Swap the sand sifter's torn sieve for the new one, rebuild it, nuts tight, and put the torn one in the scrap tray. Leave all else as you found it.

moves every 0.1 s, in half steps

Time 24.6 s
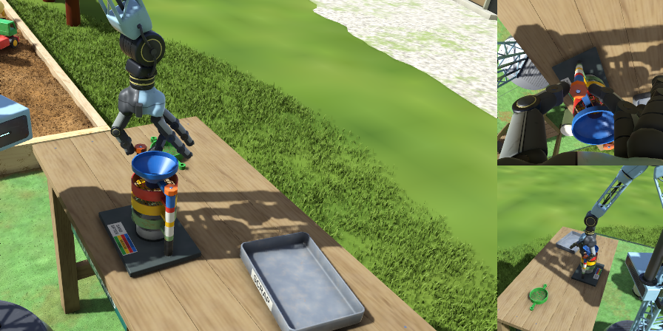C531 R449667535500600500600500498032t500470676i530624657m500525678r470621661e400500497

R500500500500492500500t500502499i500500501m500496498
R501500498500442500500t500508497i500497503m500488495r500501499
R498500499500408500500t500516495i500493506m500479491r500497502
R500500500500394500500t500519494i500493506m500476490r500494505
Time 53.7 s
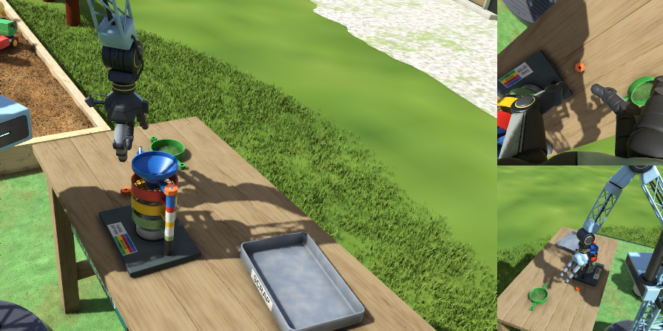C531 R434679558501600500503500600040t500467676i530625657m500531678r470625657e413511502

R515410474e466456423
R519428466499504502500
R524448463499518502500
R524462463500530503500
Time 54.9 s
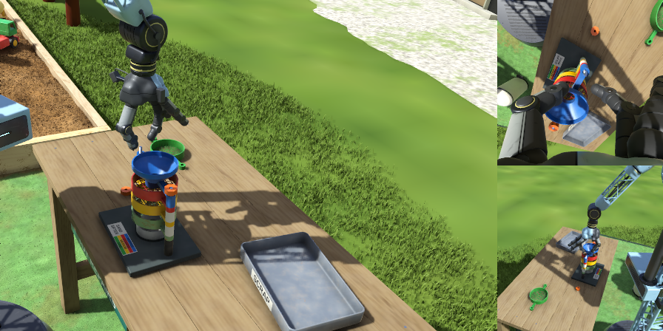C531 R452656529500600501560500580040t500467676i530625657m500531678r470625657e399497478

R538496438498538499500
R538496438500536500500
R538496436500536500500
R536496437498538499500
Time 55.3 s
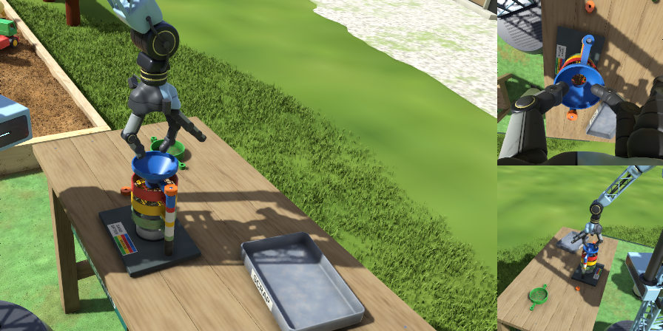C531 R460656516500600501580500560040t500467676i530625657m500531678r470625657e399497474

R537496440498538499500
R537496440500536500500
R536496437500536500500
R536496437498536499500
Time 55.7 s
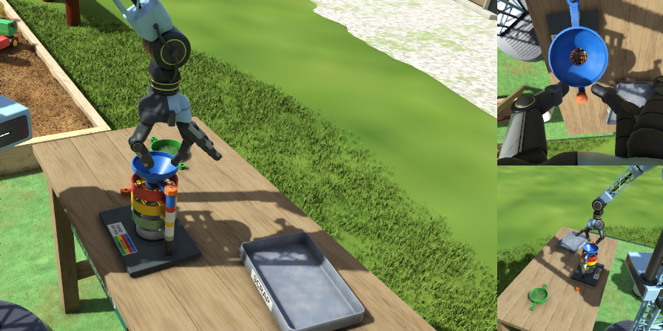C531 R468655502500600500594500535040t500467676i530625657m500531678r470625657e399498471

R533504445498534499500
R529516454500530500500
R519526469500520500500
R508530486
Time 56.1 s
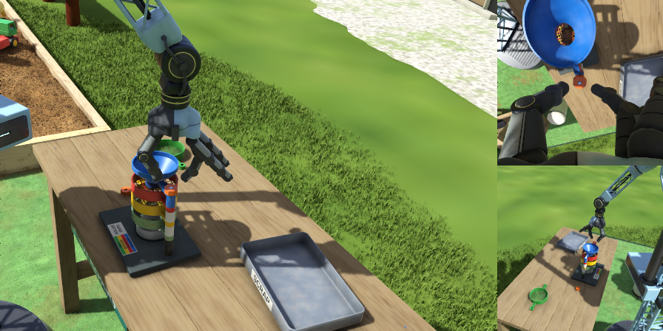C531 R474657493500600501599500515040t500467676i530625657m500531678r470625657e403500468

R501520496
hold
hold
hold
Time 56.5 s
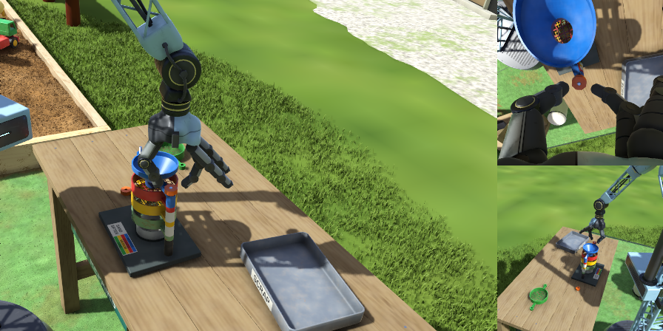C531 R475660492500600500599500514040t500467676i530625657m500531678r470625657e405501469

hold
R500500500
hold
hold
R498516499t500501500m500499500
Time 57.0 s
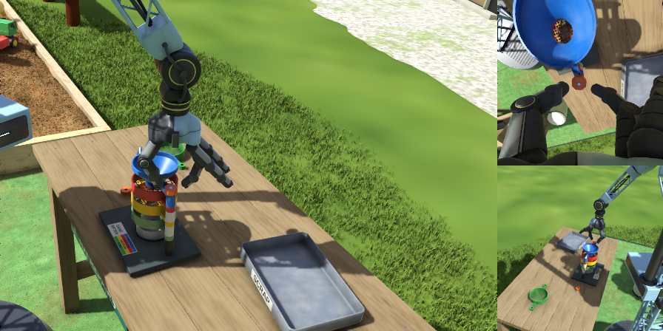C531 R475660492500600500599500514040t500467676i530625657m500531678r470625657e405501469

R496532499500498500500t500505499i500497502m500492498r500499501
R496536499t500503500i500500499m500498500r500500499
R500528500t500504500i500501499m500496500
R500514500t500504500m500498501r500501499
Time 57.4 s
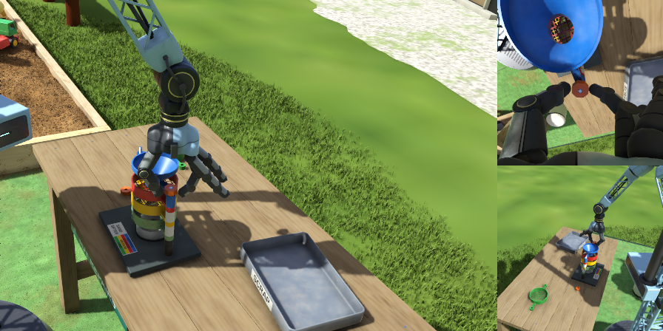C531 R474667492500600500599500515032t500471675i530624657m500527677r470621660e409504469

Rm500497501
Rt500504500m500496500
Rt500504500m500496500
Rt500504499i500499501m500492498r500502498
Rt500514495i500494505m500477491r500498501
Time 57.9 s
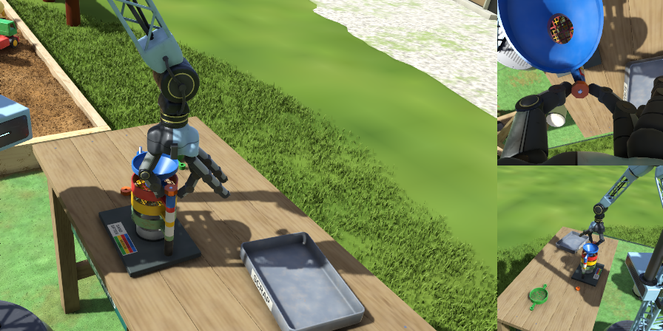C531 R474667492500600500599500515026t500474676i530625657m500523678r470622659e410505469

R500500500500494500500t500524490i500493506m500464482r500495505
R500500500500462500500t500524489i500493506m500463481r500492506
R498498499500428500500t500524490i500492506m500464482r500493505
R498498499500412500500i500492506m500464483r500492506
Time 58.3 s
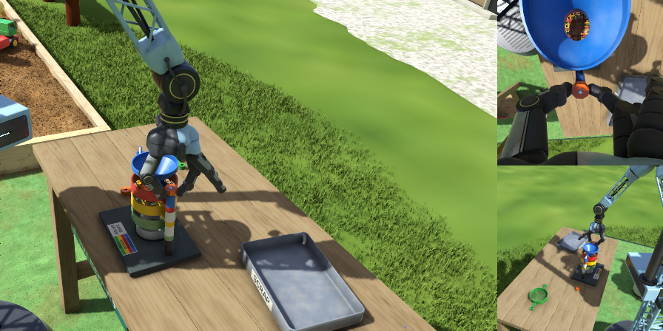C531 R474668492500600500587500549023t500476675i530616664m500522677r470613666e410505466

R498498499500408500500t500517493i500495503m500472488r500495503
R498498499500408500500t500506498i500502499m500490497r500501500
R498498499500416500500t500499500i500506496m500499500r500504497
Rt500499500m500500499
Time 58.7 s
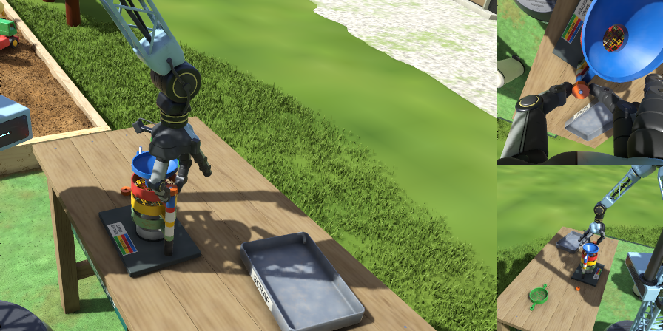C531 R475667492500600500542500591026t500475675i530617663m500524678r470613667e411507457

R498498499502504501500t500499500i500502498m500500499r500503498
R498500499502556501500t500498500m500499499
R500500500500590500500t500496500m500501500
R500498500498604499500t500495500m500502500e493490545
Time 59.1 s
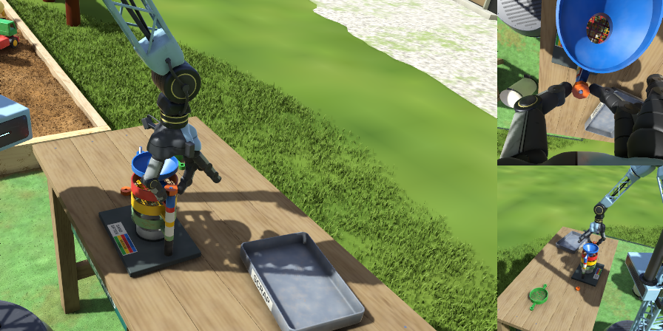C531 R474668492500600500578500563030t500473675i530618663m500526678r470615665e411506461

R500498500500606500500t500497500
R498498499500604500500i500501500r500501499
R500498500500604500500t500499501i500507494m500500501r500509492
R499500502500604500500t500502501m500496500
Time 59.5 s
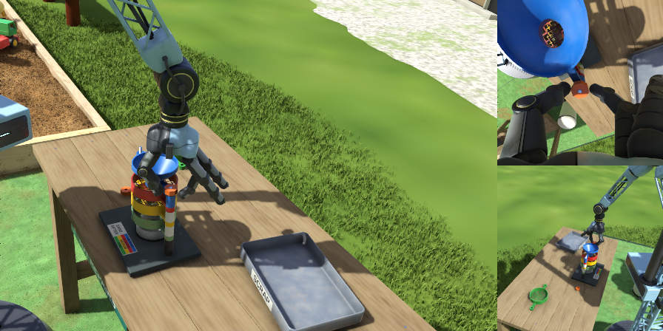C531 R474667492500600500600500499034t500470675i530621661m500528678r470616664e409504470

R500500500500604500500t500503501i500504496m500495500r500508493
R500500500500572500500t500504501m500494500
R500498500498520499500t500505500
R500500500498464499500t500504499i500504497m500494498r500500501
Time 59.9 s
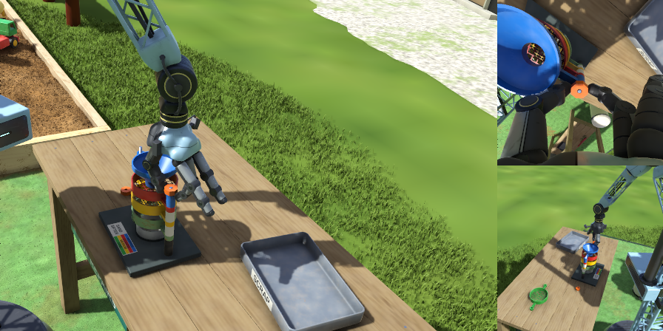C531 R474667492500600500589500454027t500473676i530620661m500523679r470624657e409504477

R500500500500420500500t500512496i500501499m500483494r500494505
R501500498500398500500t500516494i500496503m500476490r500493506
R501500498500394500500t500513495i500492506m500479492r500490508
R498500499500394500500t500513496i500492506r500493505
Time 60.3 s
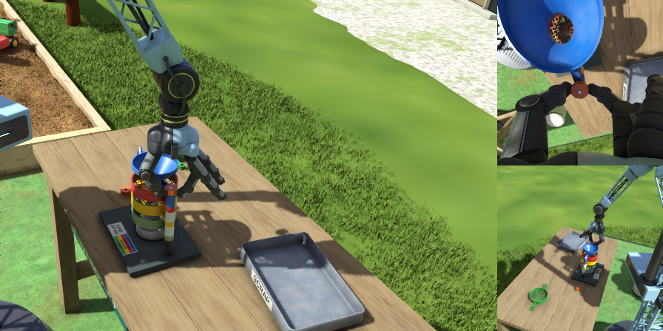C531 R475667492500600500597500526024t500474675i530617664m500521678r470613667e410505469

R498500499500396500500t500512496i500492506m500482493r500495503
R498500499500396500500t500507498i500497502m500489496r500501500
R498500499499394502500t500501500i500503498m500498500r500506496
R500500497500410503500t500499500i500505496m500499500
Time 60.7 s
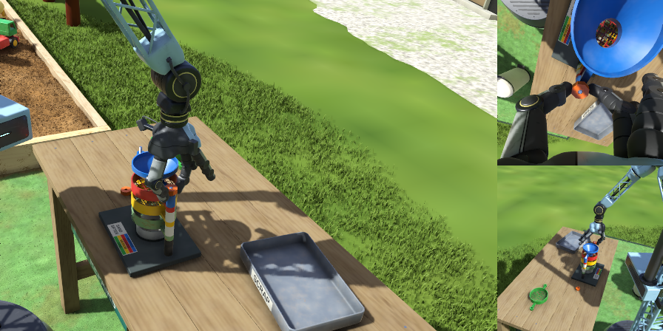C531 R475667492500600500551500586026t500474676i530614666m500523678r470611668e411507459

R500500497502460501500m500499500
R498500499500514500500t500498500m500500499
R497500500500562500500t500498500
R498500499500592500500t500495500m500502499
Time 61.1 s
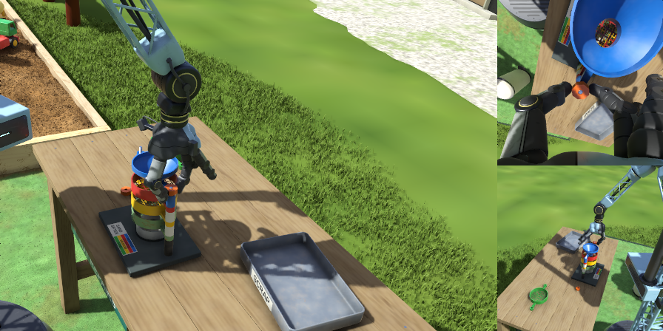C531 R474667492500600500559500581029t500473676i530617663m500525678r470613667e411507458

R500498497500606500500t500495500i500504497m500505499r500505496
R500498500500606500500t500497500i500506496m500505499r500507494
R499498502498604499500t500498500i500506495m500504500r500506495
R500500500498604499500t500501500i500505496m500500501r500510492
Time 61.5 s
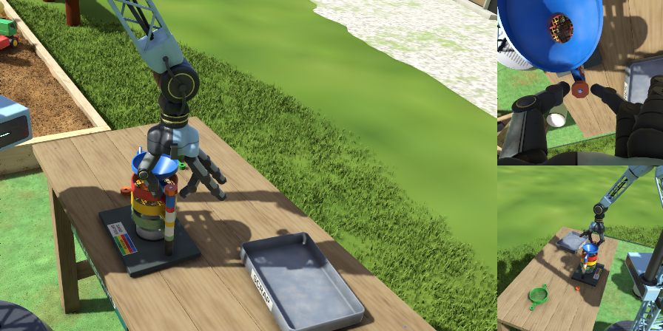C531 R474667492500600500600500505038t500469676i530622659m500530678r470616665e410505469

R500500500500604500500t500505500m500497501
R500498500500602500500m500496500
R500498500500562500500t500505500m500495500
R499500502500508500500t500499500m500495500
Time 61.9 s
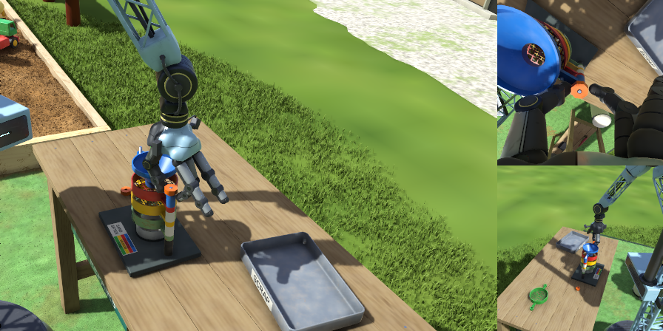C531 R474667492500600500587500450030t500472676i530625657m500526678r470623659e409504478

R501500498500454500500m500495500
R501500498500416500500t500506499i500499501m500493498r500501499
R500500500500398500500t500517495i500496503m500480492r500498502
R500500500500394500500t500525491i500492507m500468485r500494505
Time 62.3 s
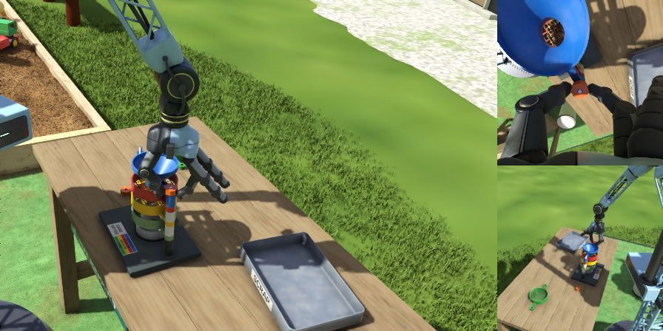C531 R474667492500600500600500510025t500474676i530622659m500523678r470622660e410504471

R500500500500394500500t500524490i500492507m500467484r500491507e506508444
R500500500500394500500t500522492i500492506m500469486r500491507
R499498502502396501500t500511497i500498501m500483494r500499501
R497498500502396501500t500499500i500505496m500499500r500508493
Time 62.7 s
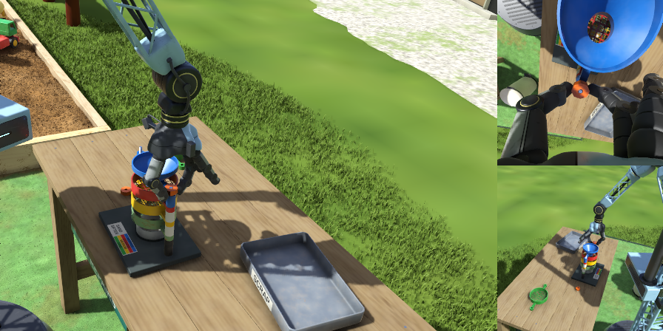C531 R475667492500600500563500578025t500475676i530615665m500523678r470612668e411507460

R497500500500420500500t500499500m500501500
R496500499500470500500t500498500
R497500500500504500500
R498500499500510500500t500498500m500499499
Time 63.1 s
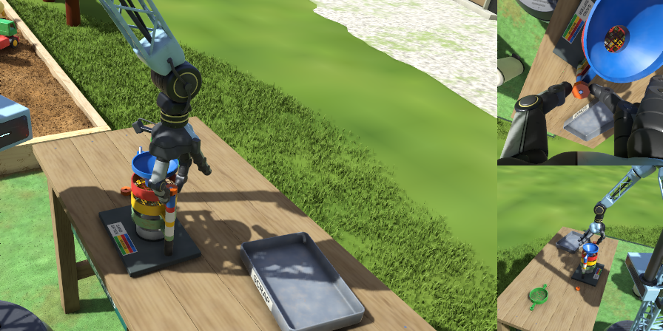C531 R475667492500600500545500590030t500473676i530621660m500526678r470614666e412508456

Rt500495500m500503499
hold
Rt500497500
R500498500500520500500
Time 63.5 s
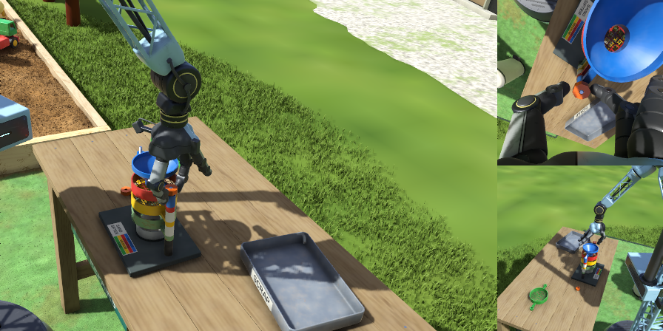C531 R474667492500600500547500588036t500469676i530621660m500528677r470614666e411508456

R502498501500560500500i500501499r500506495
R503498502500592500500i500502498m500501501r500505496
R502498501501604498500i500503497r500505496
R500498500501606498500i500504496r500505496
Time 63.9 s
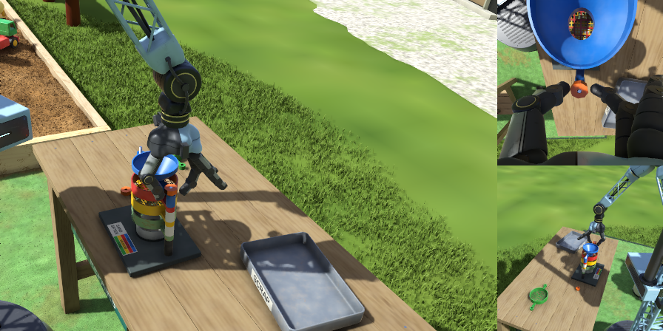C531 R475667492500600500592500539037t500469676i530621661m500530678r470616664e410506464

R498498499500606500500r500505496
R500500500500604500500t500502500m500498500r500508493
R500500500500604500500t500505500m500495500
R500500500500596500500m500495500
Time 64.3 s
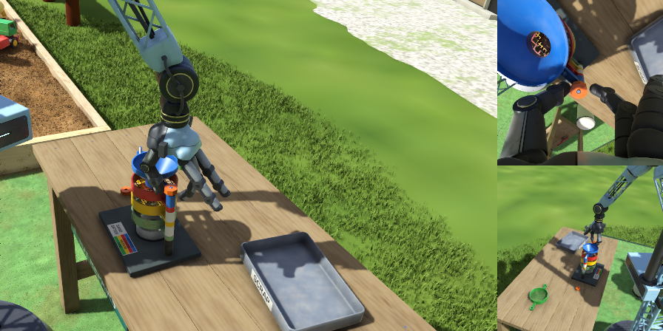C531 R475667492500600501593500462033t500471676i530621660m500527678r470623659e409504474

Rt500500501m500495500
R502500501498496499500t500502499m500498499
R500500500498444499500t500508497i500502498m500490496r500499500
R500500500500410500500t500515495i500498501m500480492r500496503
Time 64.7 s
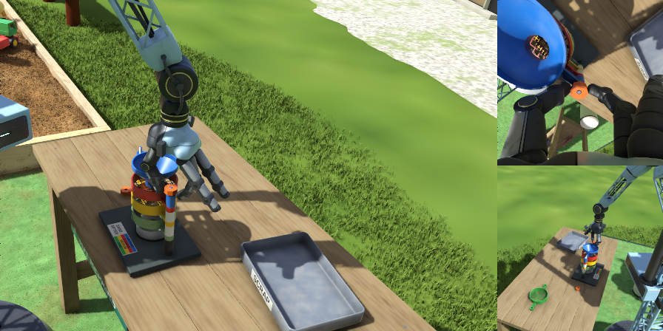C531 R475667492500600500597500475027t500472675i530620661m500523677r470621660e409504476

R501500498500396500500t500520493i500495504m500473489r500492506
R500500497500394500500i500493505m500475490r500493505
R500500497500394500500t500519494i500495504m500475490r500495503
R500500497500394500500t500516494i500498501m500477491r500501500
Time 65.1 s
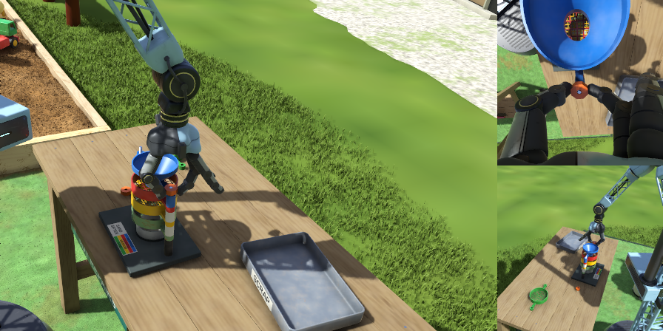C531 R475667492500600500586500551024t500474675i530609670m500521677r470607671e410505466

R500500497500394500500t500507498i500503498m500489497r500503498
R500500497499394502500t500499500i500505497m500499500r500505497
R501500496499428502500m500500499e507512455
R500500497502480501500t500498500m500500499
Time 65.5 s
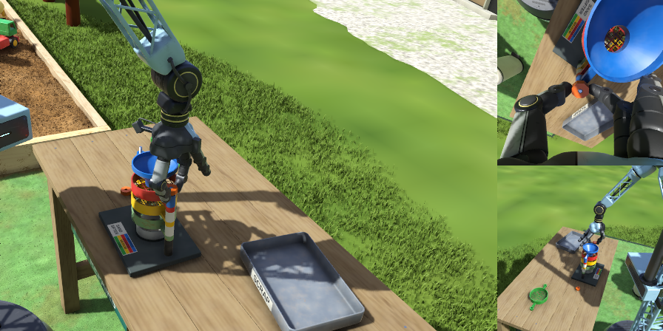C531 R475667492500600500541500591027t500473675i530611668m500524677r470611669e411508456

R498500499502534501500t500498500
R500500500500578500500t500497500m500500499
R500500500498600499500t500497500m500500499
R498500499500606500500t500498500
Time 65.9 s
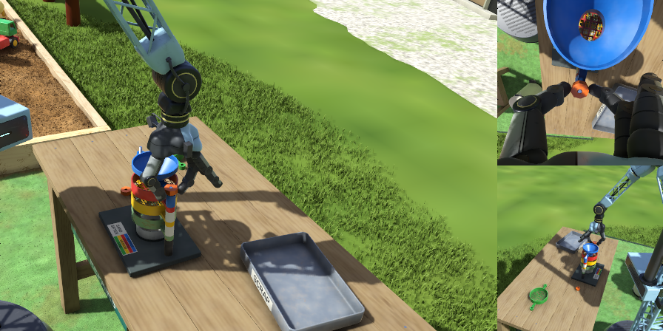C531 R475667492500600500585500553031t500471675i530611668m500525676r470610669e411506462

R498498499500606500500m500501500
R500498500500604500500t500499500i500507494m500503501r500508494
R500500503500604500500t500502501i500513489m500501502r500515488
R500500500500604500500t500504501m500499502
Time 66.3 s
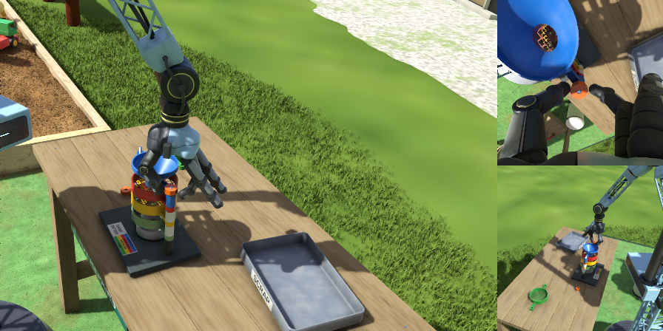C531 R475667492500600500597500477033t500470676i530616665m500527678r470618663e409504472

R500498500500588500500m500497501
R500498500498540499500t500499500m500495500r500504496
R500500500498486499500t500504499m500496499r500501499
R501502498500438500500t500510496i500502499m500488495r500498502
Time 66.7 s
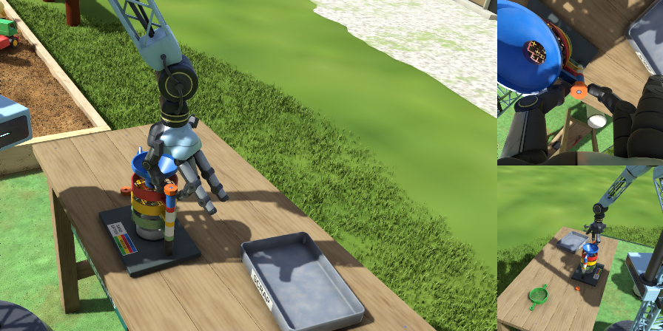C531 R475667492500600500592500461027t500472676i530620661m500522678r470622659e409504477

R501502498500406500500t500517494i500498502m500479491r500495504
R501500498500394500500t500519493i500494505m500475489r500492506
R500498500500394500500i500492506r500491507
R500498497500394500500t500519493i500492506m500475489r500492506
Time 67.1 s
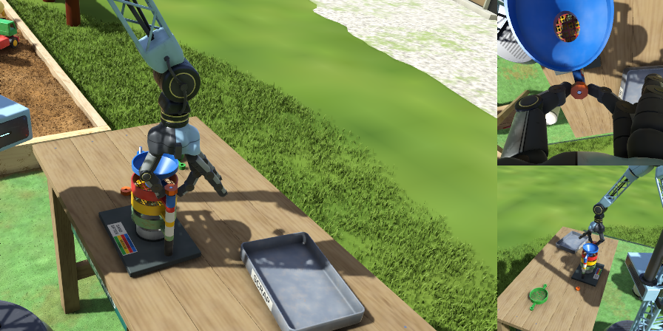C531 R475667492500600500593500536023t500474675i530614666m500521677r470614666e410505468

R500498497500392500500t500515495m500479492
R500498497500394500500t500505499i500502499m500492498r500500499
R500498497500398500500t500499500i500505496m500499500r500505496
R500498497500436500500m500500499
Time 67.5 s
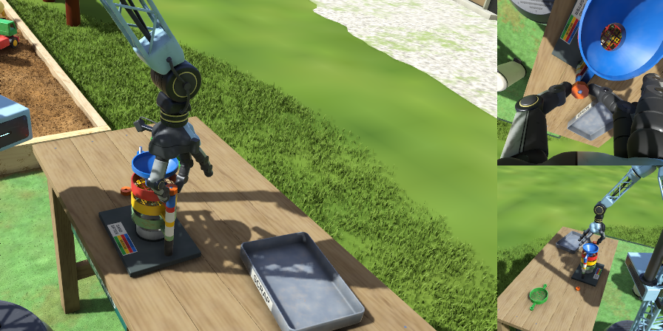C531 R475667492500600500544500590026t500474676i530614666m500523678r470613666e411507457

R501500498500490500500t500498500m500500499
R501500498500544500500t500498500m500499499
R500500500500584500500t500496500m500500499
R498500499500602500500m500501500
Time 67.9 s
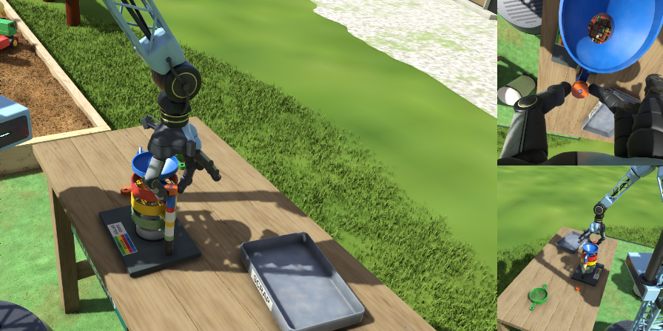C531 R475667492500600500575500566031t500471676i530617664m500525677r470616664e411506460

R498500499500604500500t500498500i500500501
R500498500500604500500m500501500
R500498500500604500500t500499500i500503498m500502500r500504497
R500500500500604500500t500503500i500507493m500499501r500509493
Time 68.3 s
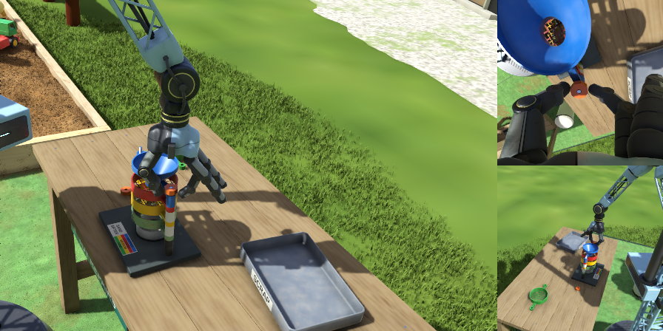C531 R475667492500600500600500493033t500470676i530617664m500526677r470617663e410505471

R500500500500604500500t500504500i500508493m500498501
R500498500500580500500t500501500
R500498500498530499500t500499500m500496500r500502498
R500500500498476499500t500504499i500503497m500495498r500500499e502500484
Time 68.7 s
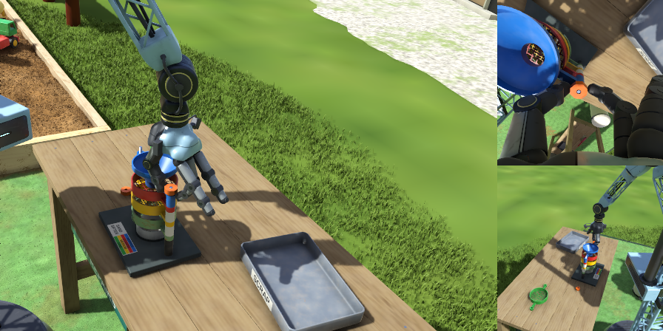C531 R475667492500600500588500453029t500470676i530623659m500523678r470624658e409504478

R500500500500430500500t500511497i500498501m500486495r500497503
R500500497500402500500t500519494i500495504m500476490r500493506
R498500499500394500500t500519493i500493506m500474489r500492506
R500500497500394500500t500519493i500494505r500491507
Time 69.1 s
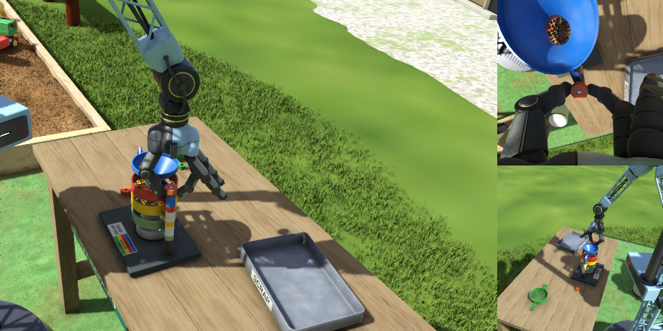C531 R475667492500600500598500521024t500474675i530614666m500521677r470615665e410505469

R500500497502394501500i500495503m500474489r500493505
R500500497502394501500t500513496i500497502m500481493r500499501
R500500497500394500500t500503499i500502498m500494498r500504497
R500500497500402500500t500499500i500507495m500499500r500507495
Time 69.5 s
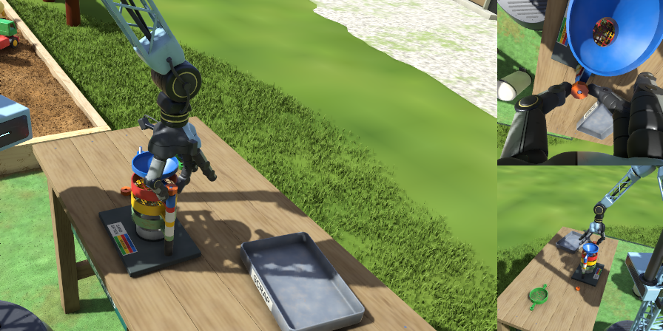C531 R475667492500600500554500584025t500474675i530607671m500522677r470610669e411507458

Rt500499500i500507495m500500499
R501500496500494500500t500499500m500500499
R501500498500510500500t500498500m500499499
Rt500496500m500501500
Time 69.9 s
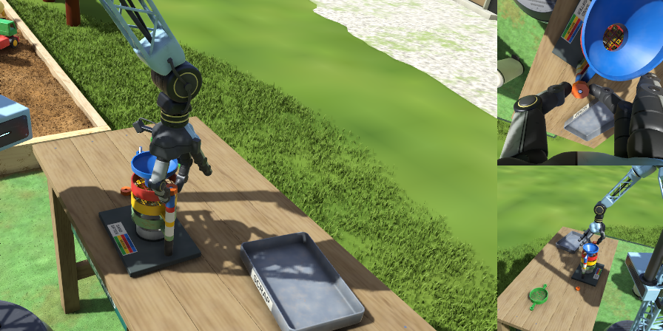C531 R475667492500600500545500589028t500473675i530611668m500524677r470613667e412508455

R498500499
Rt500498500
Rm500501500
hold
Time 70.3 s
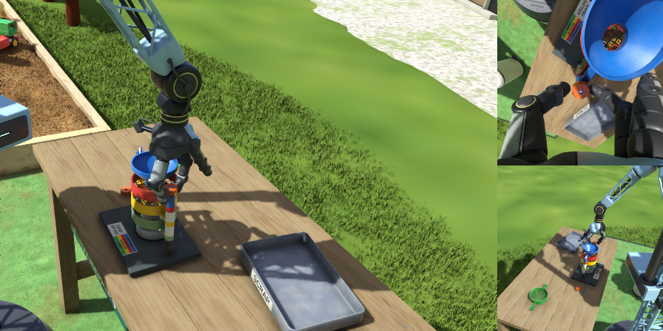C531 R475667492500600500546500589033t500470675i530611668m500526677r470613667e412508455

R500498500500524500500t500501500
R500498500500566500500i500504497r500503498
R500498500500594500500t500501500i500505496m500501500r500504497
R500498500500604500500t500499500i500506495r500505496
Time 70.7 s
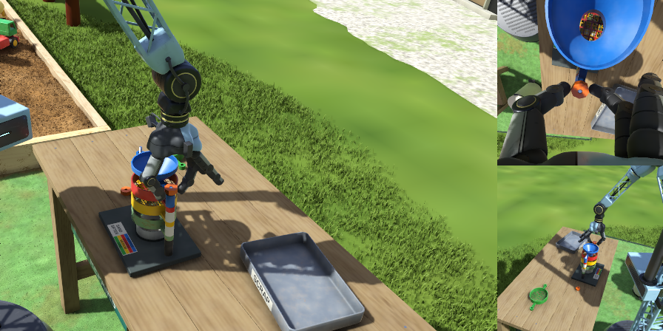C531 R475667492500600500584500555033t500470675i530612668m500527677r470616665e411506461

R500498500500604500500i500507495m500501500r500504497
R499498502500604500500i500505496m500502501r500505496
R500500500500604500500t500501501i500512490m500500501r500508493
R500500500500604500500t500503501m500497501
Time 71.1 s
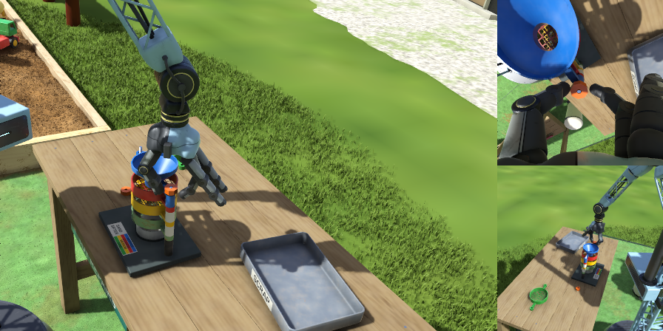C531 R475667492500600501598500479035t500470676i530617664m500528678r470621660e409504472

R500500500500592500500m500496500
Rt500499500m500495500
R500500500498492499500t500502499m500497499
R501500498498440499500t500510497i500501499m500487496r500499501
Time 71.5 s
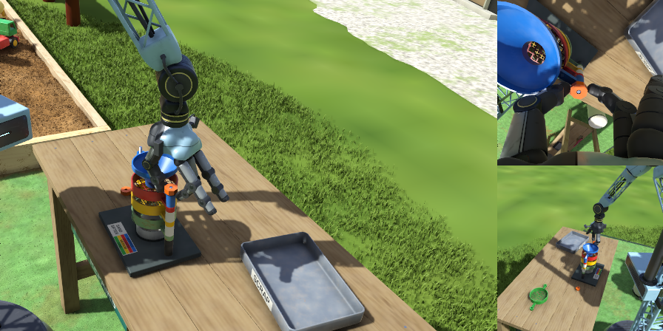C531 R475667492500600500592500460029t500471676i530621660m500523678r470623659e409504477

R500500500500408500500t500517495i500497502m500479492r500495504
R500500497500396500500t500521493i500493505m500473489r500492507
R500500497500394500500t500519493i500492506r500491507
R500500497499394502500t500519493i500495504r500492506
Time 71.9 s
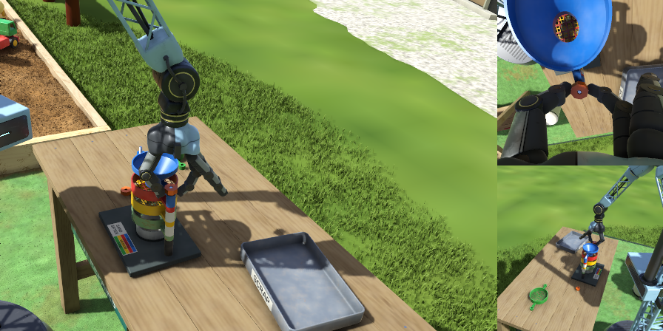C531 R475667492500600500594500535024t500474675i530610669m500521677r470615665e410505468

R500500497500394500500t500516495i500500501m500477491r500494504
R500500497500394500500t500507498m500490497r500501500
R500498497500396500500t500499500i500503498m500499500r500505497e508516441
R501500496500434500500m500500499
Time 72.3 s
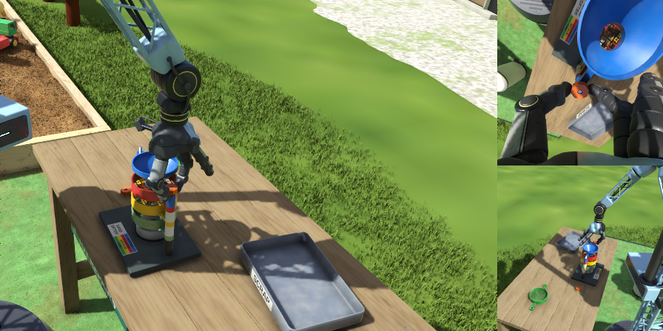C531 R475667492501600500545500590027t500473676i530611668m500523678r470615665e411507457

R501500496502486501500t500499500m500500499
R500500500500540500500t500499500m500499499
R500500500500580500500t500497500m500500499
R498500499500600500500t500496500m500502500
